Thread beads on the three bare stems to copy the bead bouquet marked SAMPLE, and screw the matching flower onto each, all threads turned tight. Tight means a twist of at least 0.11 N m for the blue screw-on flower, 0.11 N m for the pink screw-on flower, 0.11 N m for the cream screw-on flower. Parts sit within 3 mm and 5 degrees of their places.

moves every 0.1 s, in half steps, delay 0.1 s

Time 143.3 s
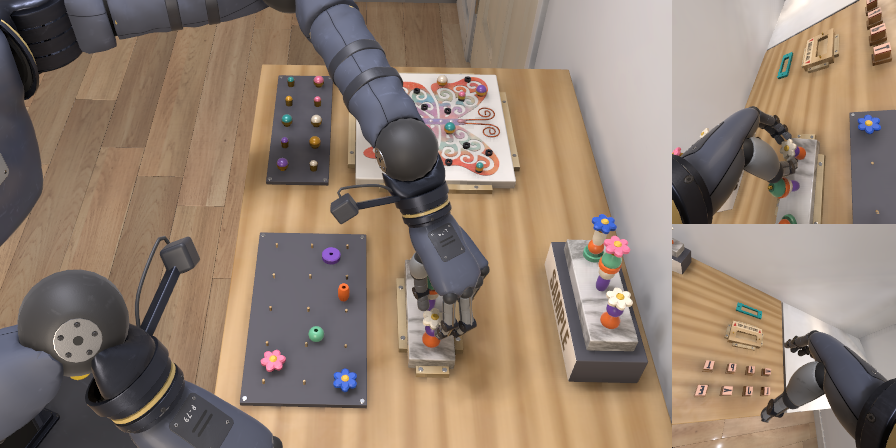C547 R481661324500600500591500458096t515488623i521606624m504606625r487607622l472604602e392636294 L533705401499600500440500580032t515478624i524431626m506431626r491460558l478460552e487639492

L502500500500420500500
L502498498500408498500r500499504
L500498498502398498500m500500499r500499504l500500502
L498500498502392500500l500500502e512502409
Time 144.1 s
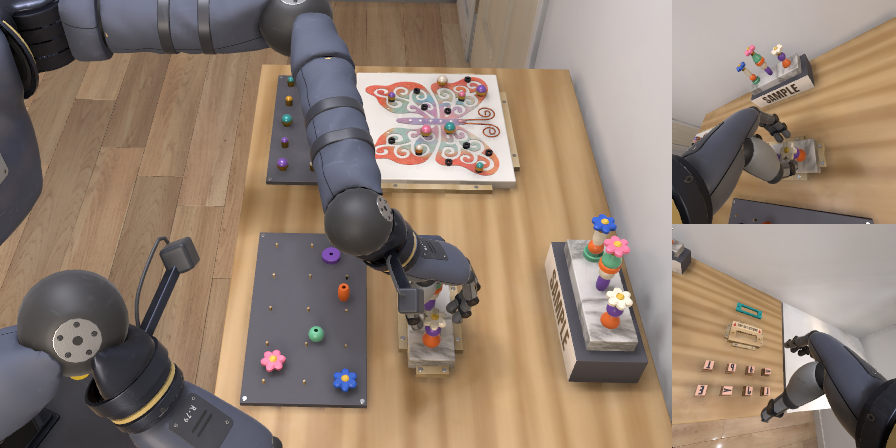C547 R481661324500600500591500458096t515488623i521606624m504606625r487607622l472604602e392636294 L534705401500600499410500456036t515479624i524428626m506427625r490460565l479461559e489642467

L496500500502446502500t500495500i500506500m500504500
L498500500502476500500t501500500i500506500m500504500
Li500506500m500504501
Li500501500m500504501
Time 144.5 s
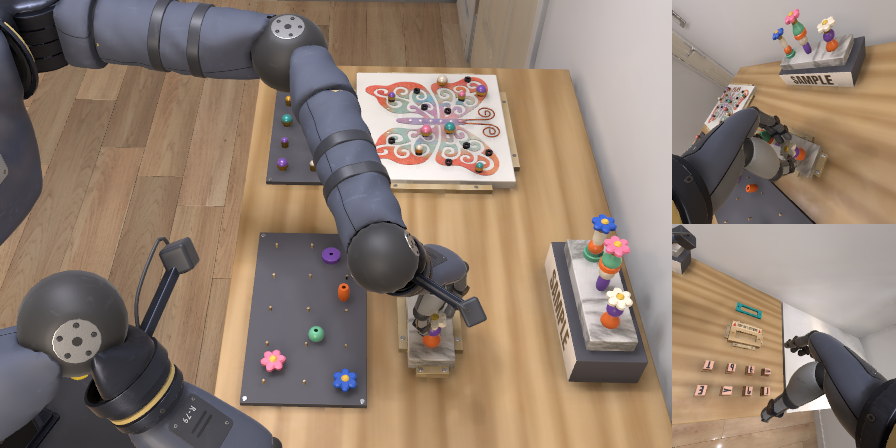C547 R481661324500600500591500458096t515488623i521606624m504606625r487607622l472604602e392636294 L533705401500600500436500423028t514475625i524434626m506432625r490460566l478461560e488644456

Li500500499m500505500
L498500498500516502500m500506499
L498500498500542500500t500494499i499507499m500503499l500500499e508486538
L500500500500572500500t501489498i499509499m500505498r500500497l501500497
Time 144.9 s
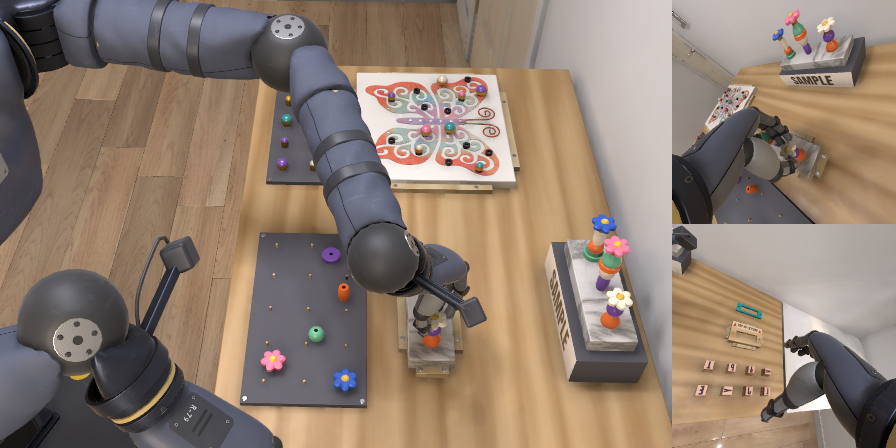C547 R481661324500600500591500458096t515488623i521606624m504606625r487607622l472604602e392636294 L533705401500600500433500425027t515477625i524434626m506435626r490460566l478461560e488644456

L500500500498596500500t501484496i499511497m500507496e506480590
L498500500498610502500t501489498i499507498m500505498r500500497
L498500500500614502500t501488498i499507498m500505498r500500497l501500497
L498500500500612500500t501487497i498508498m499506498e490496591
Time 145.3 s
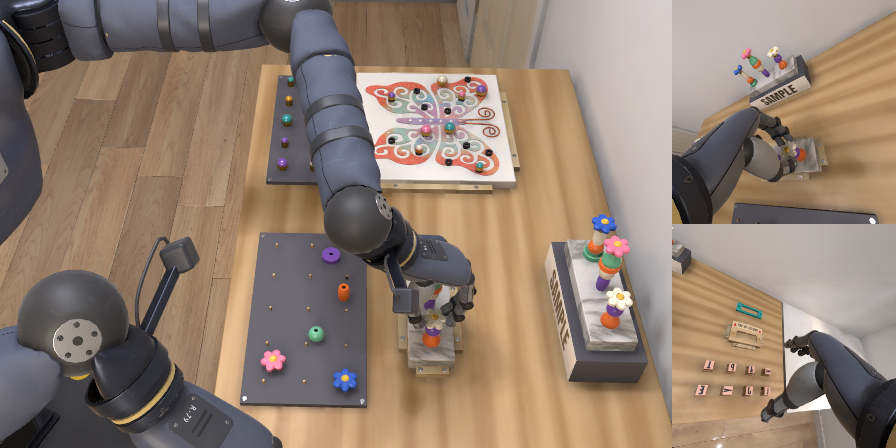C547 R481662324500600500591500458096t515488623i521606624m504606625r487607622l472604602e392636294 L533705401500600500402500481023t515475624i525437626m507436625r490460563l479461557e489641474

L498500500498610500500t501486496i498509497m499507497r500500497
Re500500500 L498500500498602500500r500500497l500500498e489490557
L498500502498586500500i498510497l500500498
L500500502500574500500t500487497r500499497
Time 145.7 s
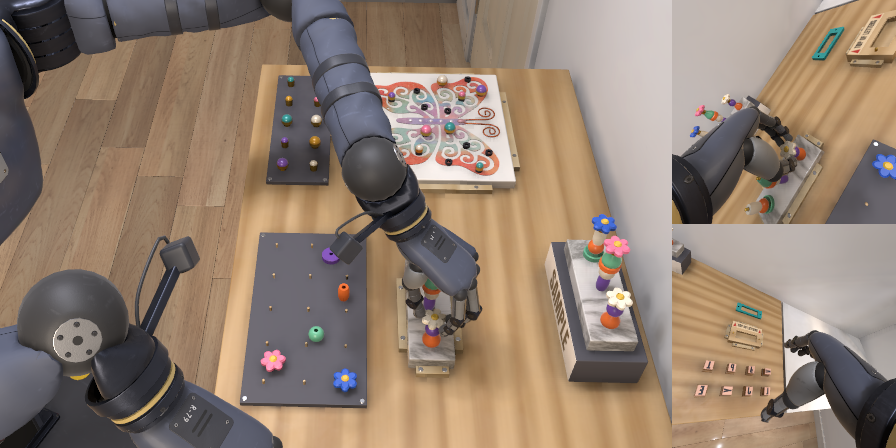C547 R481661324500600500591500458096t515488623i521606624m504606625r487607622l472604602e392636294 L533705401500600501418500557023t516474624i524436626m506436625r490460560l479461554e487640489

L500500502500570502500t500491498i499507498m500505498r500500499
L500500502498564502500t500498500i500502500m500501500r500500501l500500501
L500500502498544502500t500501500i500499500m500499500
L500500502500496500500t500502500i500497500m500497500
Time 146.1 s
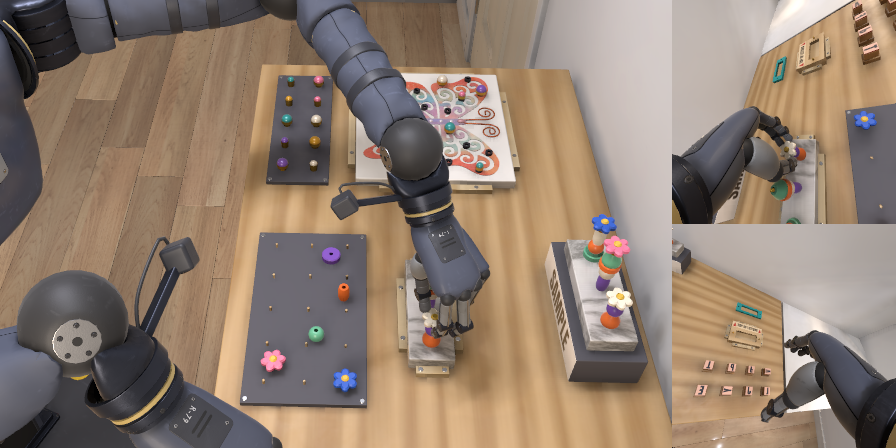C547 R481661324500600500591500458096t515488623i521606624m504606625r487607622l472604602e392636294 L533705401500600500457500590024t516475624i524436626m506436625r491460558l479461553e487643492

L500500502500454500500t500503500i500497500m500496500e498470504
L500500502500436500500t500505500i500494500m500493500r500500501
L500500500500432500500t500503500i499493499r500500503l500500503e502486492
L500500498500428500500t499501500i499495499r500500504
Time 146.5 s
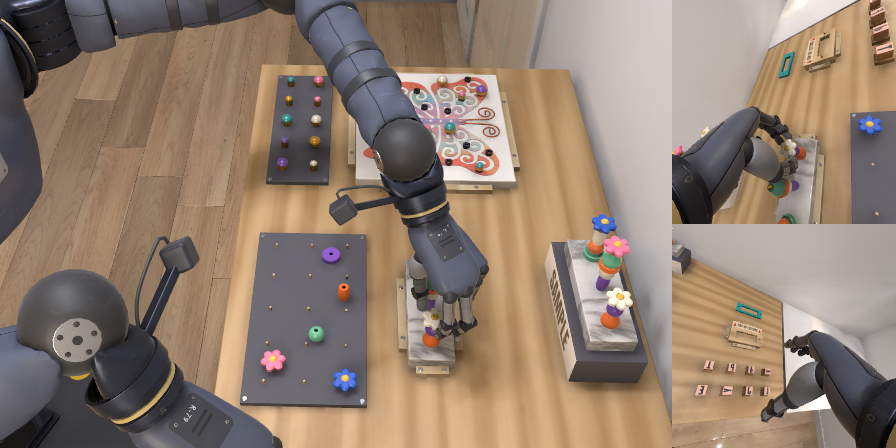C547 R481661324500600500591500458096t515488623i521606624m504606625r487607622l472604602e392636294 L533705401500600500439500580032t516478624i524432626m506431626r491460559l479461554e487639492

L500498498500418500500i499498500m501499500r499500504l500500503
L500498498500408500500r499499503l500500503e510490449
L500500498500398500500i500501500r500500502l500500502
L500500498500390500500r500500502l500500502
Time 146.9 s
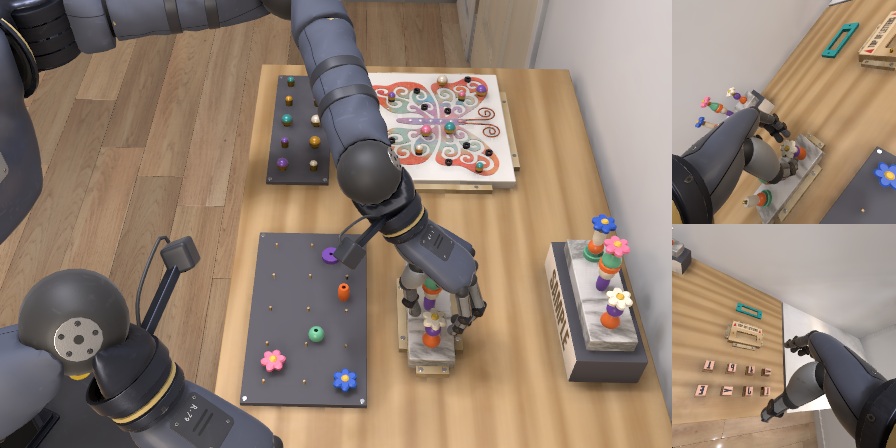C547 R481661324500600500591500458096t515488623i521606624m504606625r487607622l472604602e392636294 L533705401500600500405500533037t515479624i523427626m506427626r490460564l478461558e488638486

L500500498502386500500e505506400
L500500500502386500500t500499500i500501500m500501500
L498498500502400500500t500495500i500505500m500506500
L496500498502420502500e492516418
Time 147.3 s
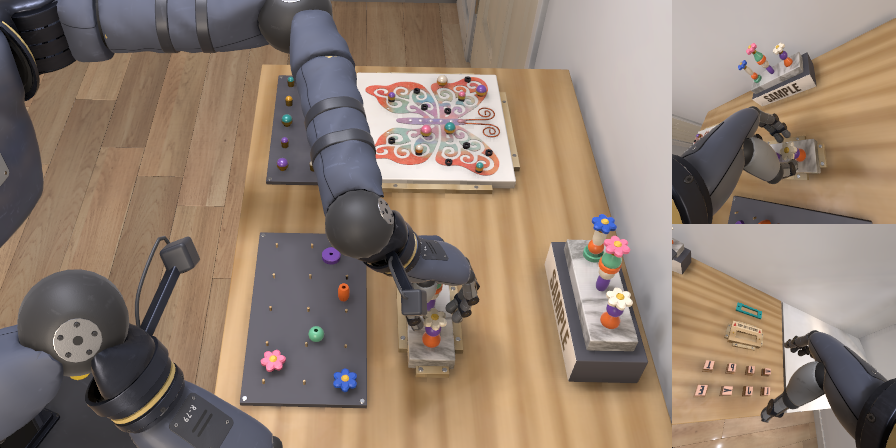C547 R481662324500600500591500458096t515488623i521606624m504606625r487607622l472604602e392637294 L534705401501600499411500454036t515479624i523428625m507428626r490460566l478461559e489640466

L496502500502448502500t500495500i500505500m500506500
Lt500501500i500505500m500506500
L500502502500494500500t500501500i500505500m500501500
L500500500t500498500i500501500m500502499
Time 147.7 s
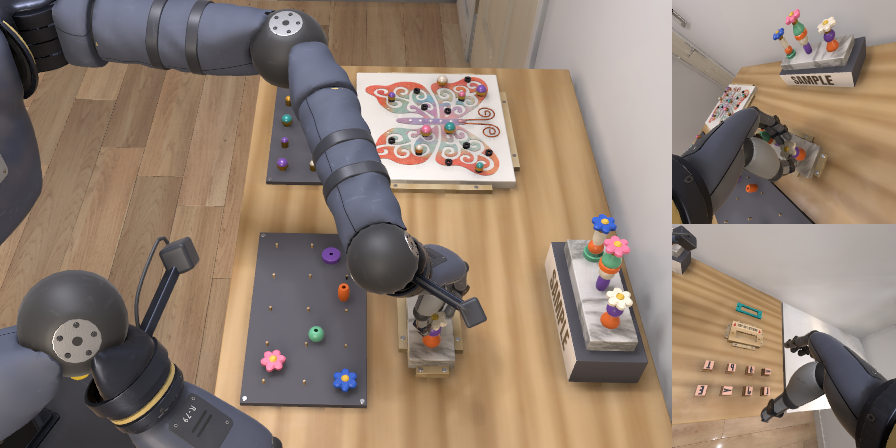C547 R481661324500600500591500458096t515488623i521606624m504606625r487607622l472604602e392636294 L533705401500600500436500423027t515475625i524434626m507434626r490460566l478461560e488642455

Lt501491498i500501499m500503498r500500499l501500499
Lt501486497i499503499m499505498r500500497l501500497
Lt501489497
L500500500500508500500t501489498i499505499m500506498r500500497
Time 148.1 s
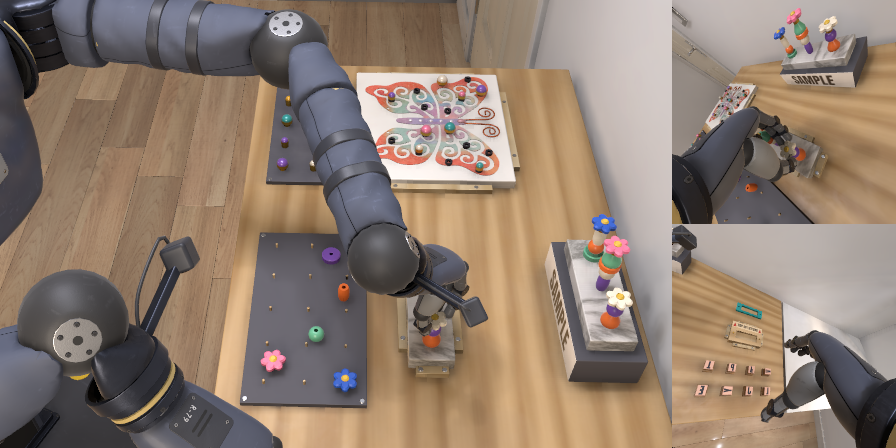C547 R481661324500600500591500458096t515488623i521606624m504606625r487607622l472604602e392636294 L533705401500600500437500422025t515474624i524434625m507434625r490460565l479461558e488643455

L500500502500532500500m500506498r500500497l501499497
L500500502500560500500i500506498e507480558
L502500500500588500500r500500497
L502500500500606502500t500489497m500506498r500499497l500500498
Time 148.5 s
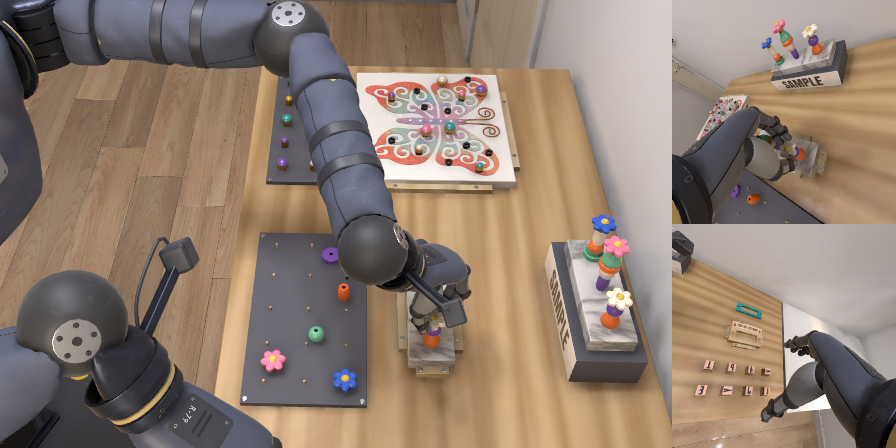C547 R481662324500600500591500458096t515488623i521606624m504606625r487607622l472604602e392636294 L533705401501600500421501439024t515474624i523435625m506435625r490460561l479460555e488641461

L500500502500612502500t501487497l500500498e499490600
L500500502498612500500t501486496i499505499m500507498r500499497l500500498
L500500500498606500500t501485496l500499498e488496587
L500500500498600500500r500499498e489490561
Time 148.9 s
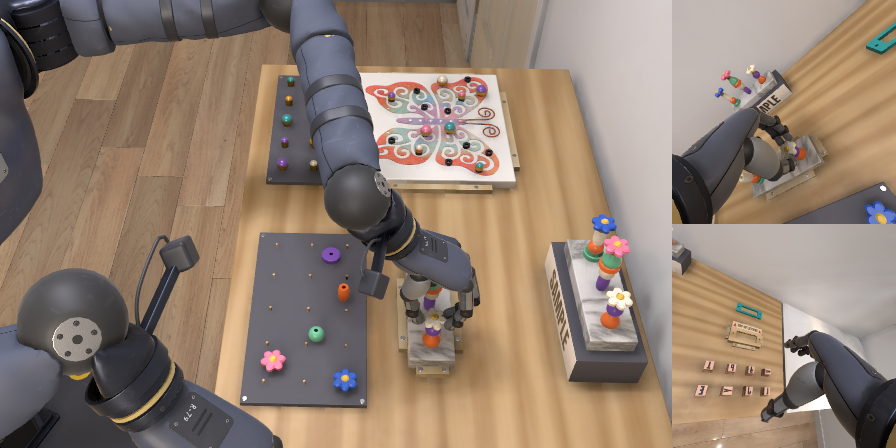C547 R481661324500600500591500458096t515488623i521606624m504606625r487607622l472604602e392636294 L533705401500600501401500514023t516474624i524435625m506435625r490459558l479460553e489638481

L500500500498590500500t500486496i499507498
L500500500498578500500
L500500502500570502500r499498499l500499500
L502500502500566500500t500493498i499503499m500504498r500499500
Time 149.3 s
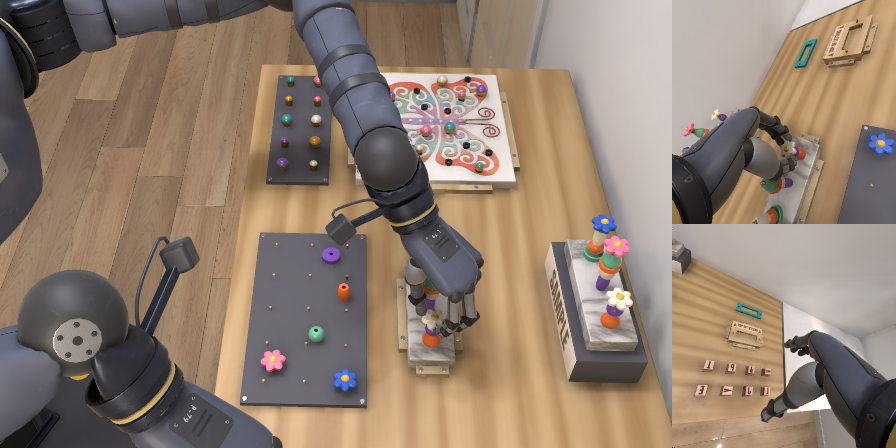C547 R481661324500600500591500458096t515488623i521606624m504606625r487607622l472604602e392636294 L533705401500600500431500572023t516473624i524435625m506435626r490458556l479459551e487638491

L502500500498560500500t500501500i499500500m500501500r500501500l500501500
L500498500498530500500t500501500i500498500m500498500r500501500l500501500
L500500500500482500500t500502500i500497500m500497500r500501500e498482502
L500500502502448500500t500503500i500496500m500495500
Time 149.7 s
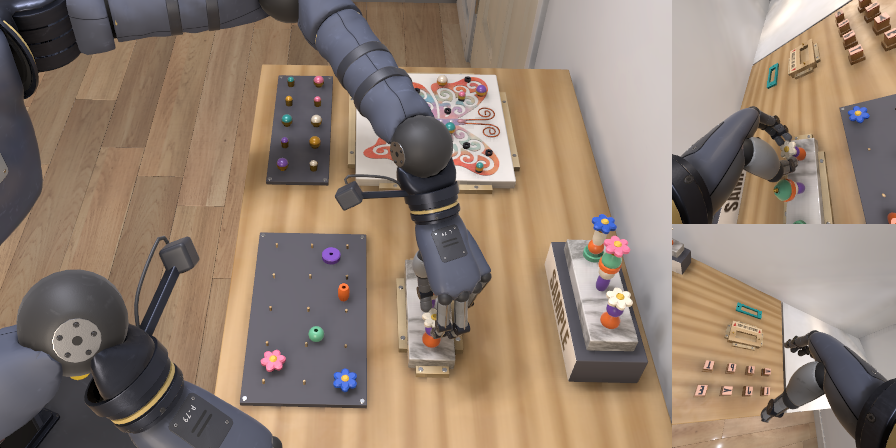C547 R481661324500600500591500458096t515488623i521606624m504606625r487607622l472604602e392636294 L533705401500600500462500593026t516475624i524434625m506434626r490459556l478459551e487643492

L498500500500434500500t499505500i500495500m500494500r500501502l501500501e500482498
L498500498500432500500t499503500r500501504l501501505e502504494
L500500500500426500500l500501504
L502498500500416500500r500500506l500501503
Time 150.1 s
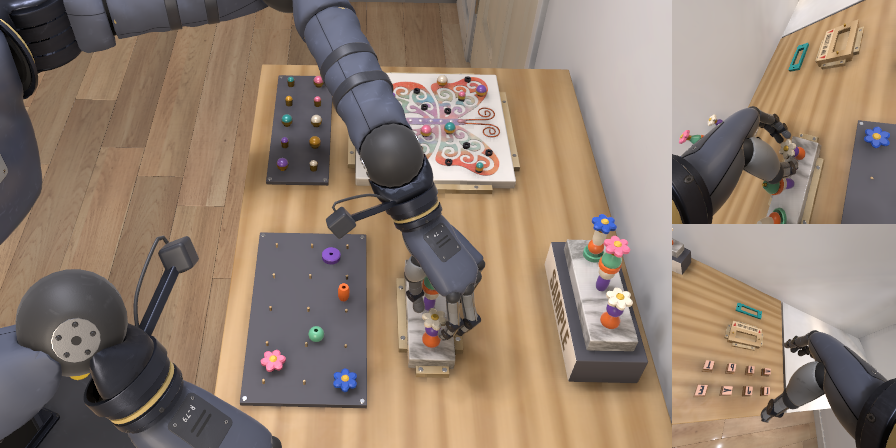C547 R481661324500600500591500458096t515488623i521606624m504606625r487607622l472604602e392636294 L533705401500600500427500569036t516479624i524429625m506428626r490460558l479460553e487639491

L502500498500404500500l500500502
L500500498500396500500r500500504
L500500498502390500500l500500502e510504407
L500500500502386500500r500500502
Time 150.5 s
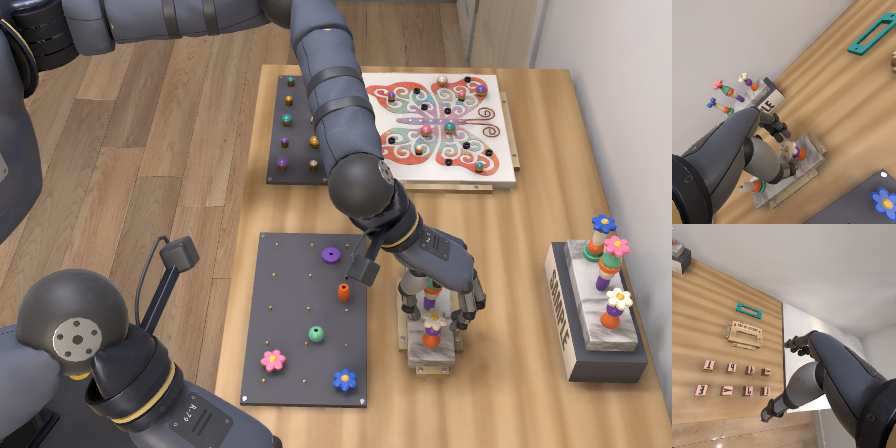C547 R481661324500600500591500458096t515488623i521606624m504606625r487607622l472604602e392636294 L533705401500600499400500508037t515479624i524428625m506427626r490460564l478460556e489640481

L498500498502388500500t500497500i500503500m500504500l501501503e499512390
L496500498502404500500t500495500i500505500m500506500
L496500500502426502500
L498502502502458502500t500496500i500505500m500506499
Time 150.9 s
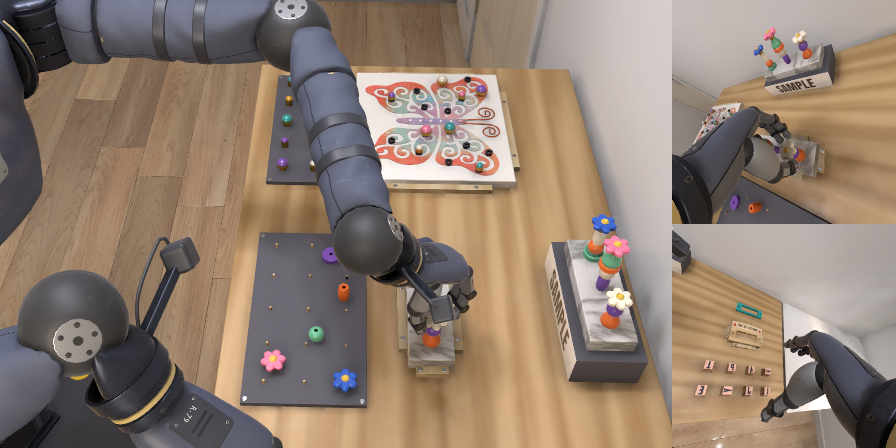C547 R481662324500600500591500458096t515488623i521606624m504606625r487607622l472604602e392636294 L533705401501600499423500436032t515477624i524430625m506430626r490460566l479461559e488642461

Lt500496500i500505500m500506499
L498500500500498500500t500501500i500505500m500501500
Li500505500
Lt500494499i499502499m500503499
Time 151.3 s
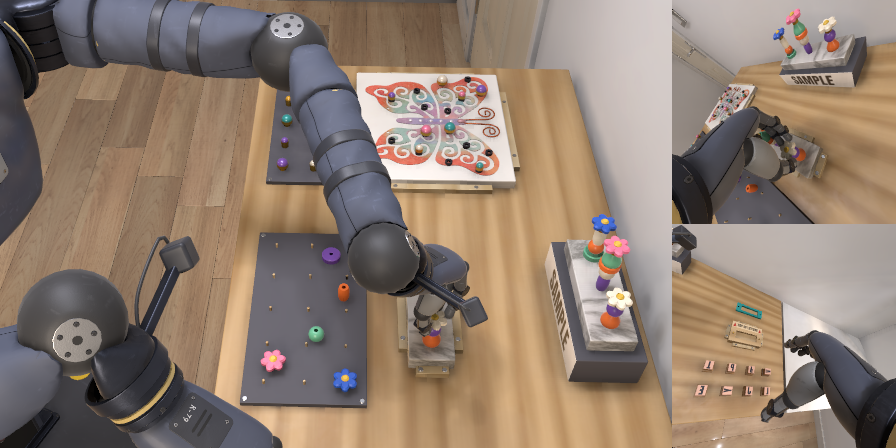C547 R481661324500600500591500458096t515488623i521606624m504606625r487607622l472604602e392636294 L533705401500600500436500423026t515475625i524435626m506434626r490460566l479461560e488644455

L500500500500504500500t501489498i499504498m500506498r500500497l500500498
L500500500500526500500t501487497i499505498l501500497
L500500500500554500500t501490498e506482548
L500500500500584500500r500500497l501500497
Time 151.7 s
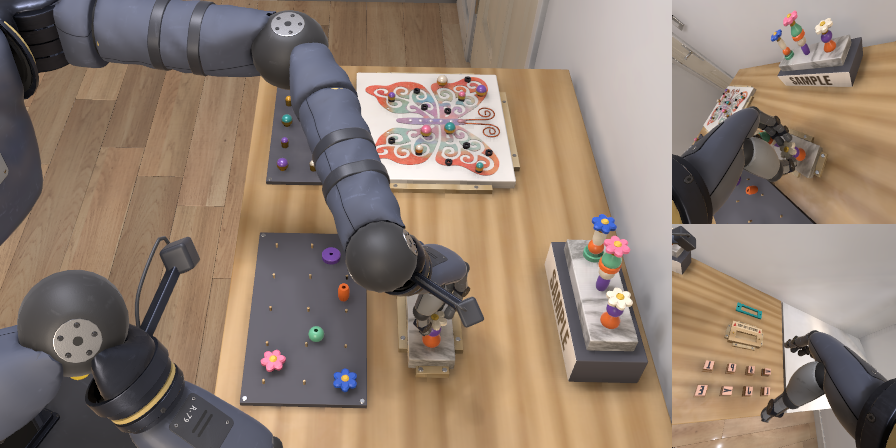C547 R481662324500600500591500458096t515488623i521606624m504606625r487607622l472604602e392636294 L533705401500600500431500428024t515474624i524436625m506435626r490460564l479461558e488643457

L500500500500602500500t500491498
L500500500500612500500r500500497l500500497e499486600
L500500500500614502500t500489498m500506498r499500497
L500500502500612502500t500487497i499506499l500500498
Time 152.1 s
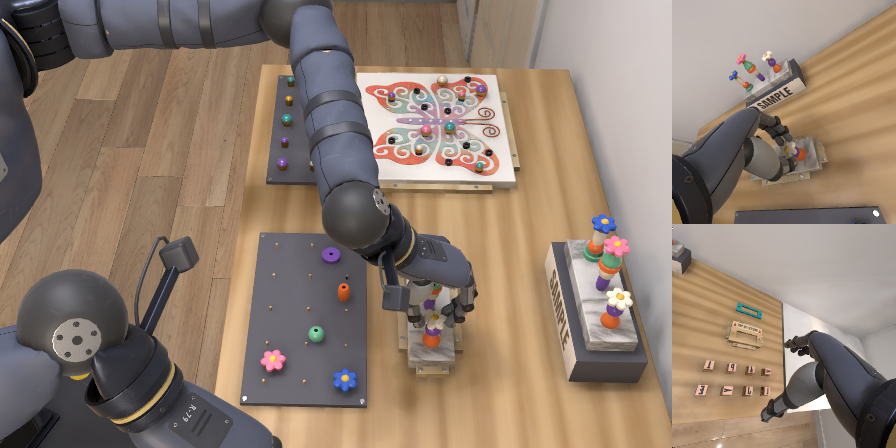C547 R481662324500600500591500458096t515488623i521606624m504606625r487607622l472604602e392636294 L533705401500600500401500489024t515474624i524436625m506435625r491460561l480461555e489640475

L500500502498608500500t500486496i499507498m500507497r500499497l500499498e487498573
L498500502498596500500r500499498e490490547
L500500502498580500500
L500500500498570502500t499488497i498508498r500499499l500499499
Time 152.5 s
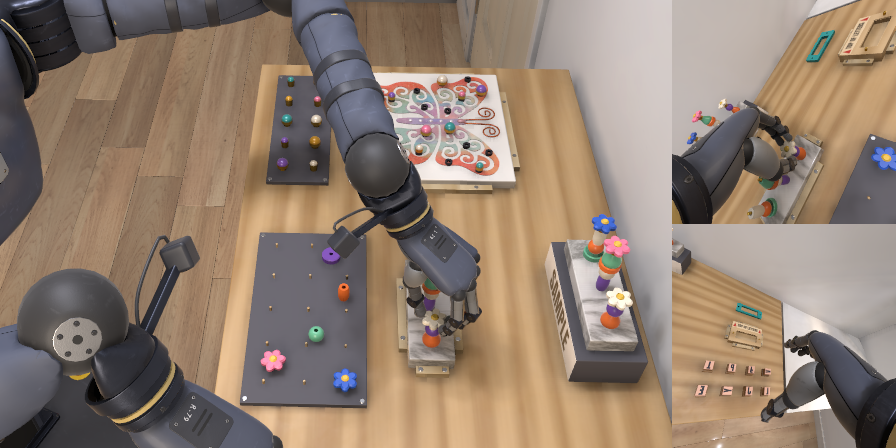C547 R481661324500600500591500458096t515488623i521606624m504606625r487607622l472604602e392636294 L533705401500600501421499562023t516473624i524435625m506435625r490459558l479460552e487638490

L500500500498566502500t499494499i499504499m500504499
L502500502498562500500t500499500i501500500m500500501r500501500l500500501
L500500500498532500500t500501500i501498500m500498500r500501501l500501501
L500500500500482500500t499502500i500497500m500497500e498482502
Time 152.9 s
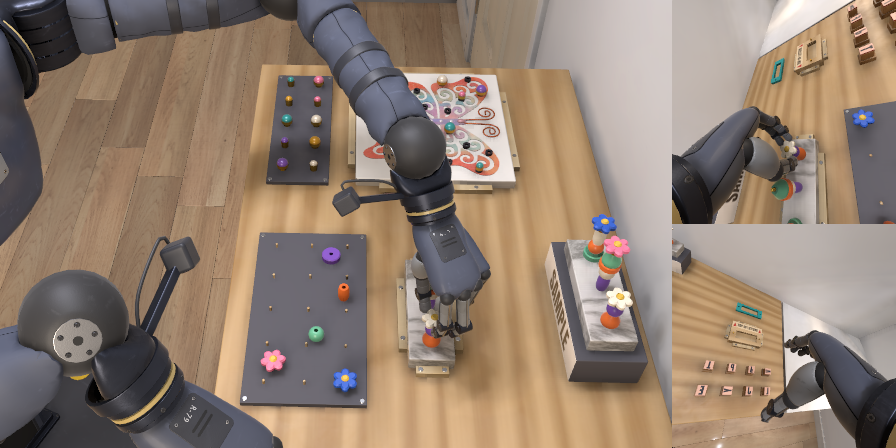C547 R481661324500600500591500458096t515488623i521606624m504606625r487607622l472604602e392636294 L533705401500600500459500591025t517474624i524435625m506435626r490459557l479460552e487643492

L498500500502446500500t499503500i500496500m500496500
L498498500500434500500t499505500i499494500m500494500r500500502l501500502e500486500
L500500500500432500500t499503500m500496500r500500504l501501502e502512496
L502500500500426500500i499498500r500501504l500500505
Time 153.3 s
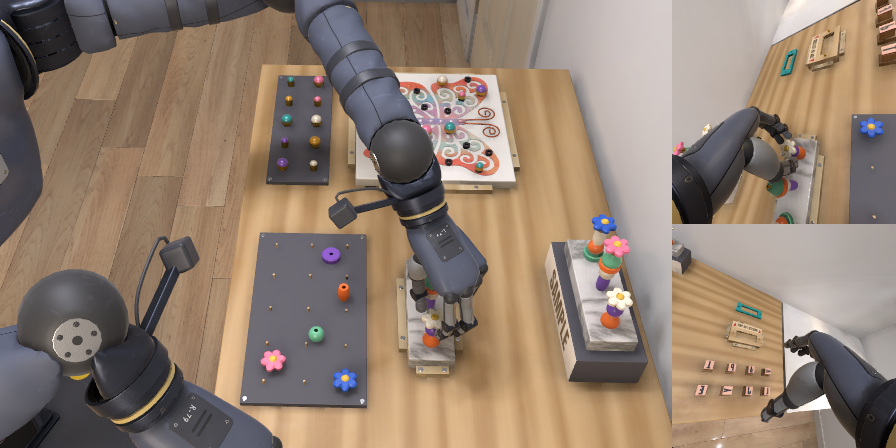C547 R481661324500600500591500458096t515488623i521606624m504606625r487607622l472604602e392636294 L533705401500600500436499577032t516477624i525430626m506430626r490460558l478461553e487639492

L502500500500416500500t499500500r500500502l500500504
L500498498500406498500r500500502l500500502
L500500498502396498500r500500502l500500502e512498421
L500500498502388500500
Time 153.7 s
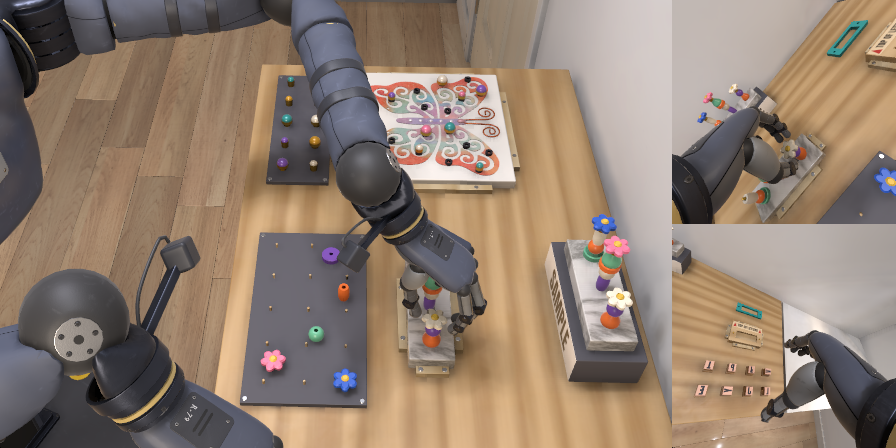C547 R481661324500600500591500458096t515488623i521606624m504606625r487607622l472604602e392636294 L533705401500600499404500528036t515479624i524428626m506428626r491460562l479461557e488641485

L500498498502386500500r500500502e505504394
L498500498502388500500t500496500i500504500m500504500r499499503l501500501
L498500500502404500500t500495500i500506500m500506500
L496502500500426502500t500495500
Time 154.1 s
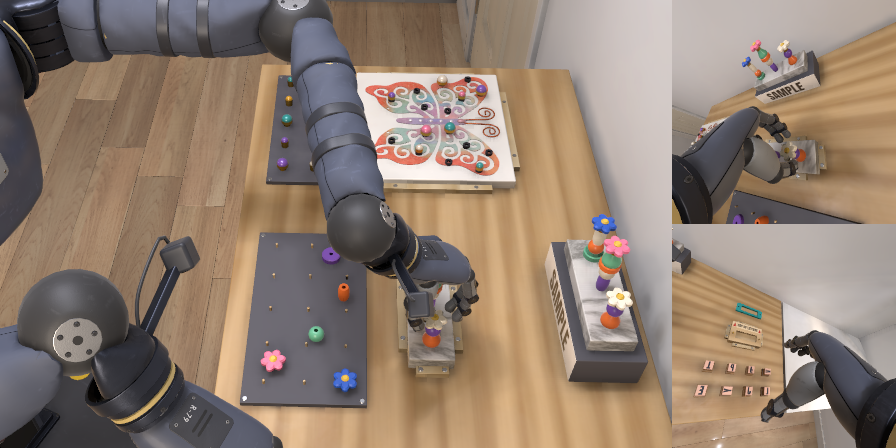C547 R481661324500600500591500458096t515488623i521606624m504606625r487607622l472604602e392636294 L534705401501600500414500449035t515478624i524429626m506428626r490460565l479461559e489642465

L496502500500458502500t500500499i500506500m500506500
Lt500501500i500506500m500506500
Lt501497499i500501499m500502499e500492494
Lt501490499i499502499m500503498r500500498l500500499
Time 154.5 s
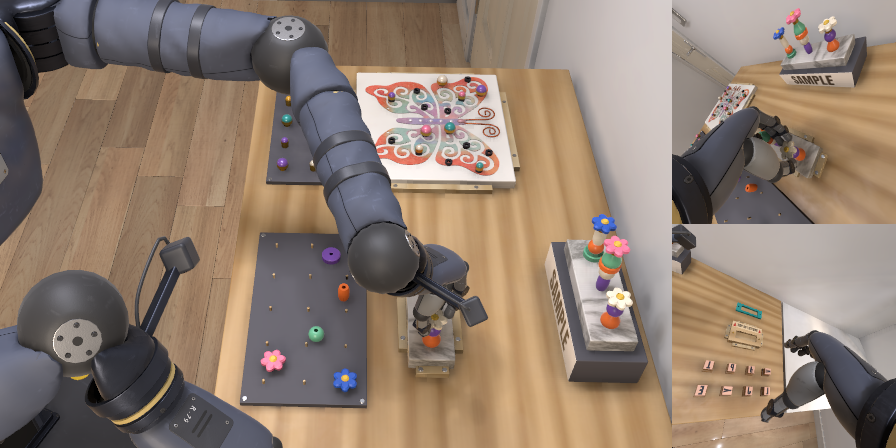C547 R481661324500600500591500458096t515488623i521606624m504606625r487607622l472604602e392636294 L533705401500600500437500423027t515477624i524435626m506434626r490460566l479461559e488645456

Lt502484497i499504498m500504497r500500497l500500497
Lt501484496i499506498m500506497
Li499508498m499508497r500500497
L500498502500516500500t501485496i499509498m499509497r500500497l501499498
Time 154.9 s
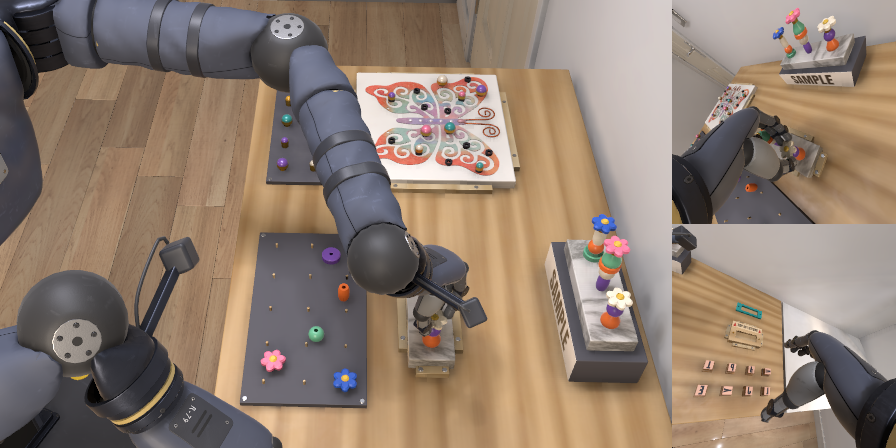C547 R481661324500600500591500458096t515488623i521606624m504606625r487607622l472604602e392636294 L533705401500600500436500423024t515473624i524434625m507434625r490460564l479461557e488644455

L502498502500554500500l501499498
L502498502500584500500r500500497l501499498
L500498502500596500500l500500498e506484586
L500498500500596500500t498484496m501506498r500499497l500500498
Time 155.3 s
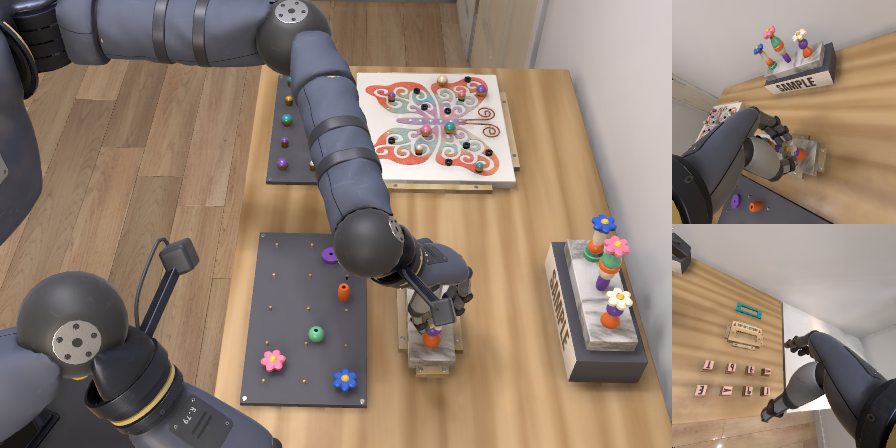C547 R481661324500600500591500458096t515488623i521606624m504606625r487607622l472604602e392636294 L533705401500600500414500449023t517474624i524435625m505436625r490460561l479460555e489643465

L500498500498596500500
Re498500500 L500500500498598500500t495485496r500499497l500499498e492494582
L500500500498598500500
L498498500498590500500t493485496r500499498
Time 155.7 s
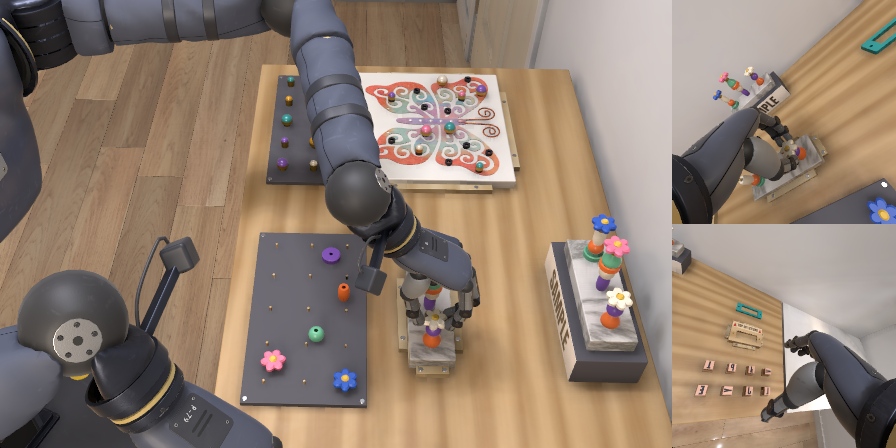C547 R481662324500600500591500458096t515488623i521606624m504606625r487607622l472604602e392636294 L533705401500600500401500516023t519473624i524435625m506436625r490459558l479460553e488641482

L500498498498574500500
L500498498500558500500
L498498498500542500500e497498512
L498498498498528500500t491485495r500499499l500499499
